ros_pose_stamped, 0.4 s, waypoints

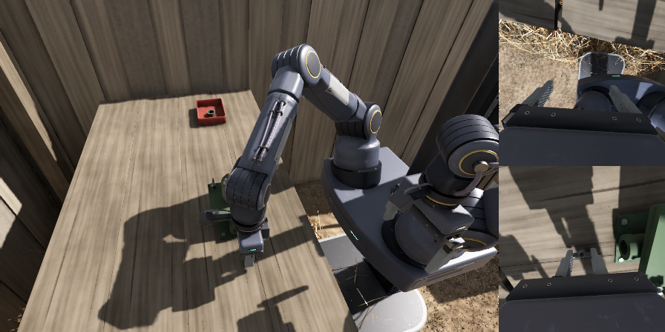R 501 80 27, 0 0 -100, -13 -99 0, 33. L 220 221 173, 0 0 -100, 0 -100 0, 110. Base. Camera 607 440 641, -22 -72 -66, -96 29 0
right_pose: {position: {x: 0.5007, y: 0.0803, z: 0.0275}, orientation: {x: -0.998, y: 0.065, z: -0.002, w: 0.002}}
right_gripper: {position: 0.0327}
left_pose: {position: {x: 0.2199, y: 0.2208, z: 0.1727}, orientation: {x: -1.000, y: 0.000, z: 0.001, w: 0.000}}
left_gripper: {position: 0.1100}
base: {forward: 0.0000, left: 0.0000, turn_left: 0.000}

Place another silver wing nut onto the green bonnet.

right_pose: {position: {x: 0.5265, y: 0.0235, z: 0.0981}, orientation: {x: -0.998, y: 0.058, z: -0.001, w: 0.002}}
right_gripper: {position: 0.0177}
left_pose: {position: {x: 0.2198, y: 0.2208, z: 0.1728}, orientation: {x: -1.000, y: 0.000, z: 0.001, w: 0.000}}
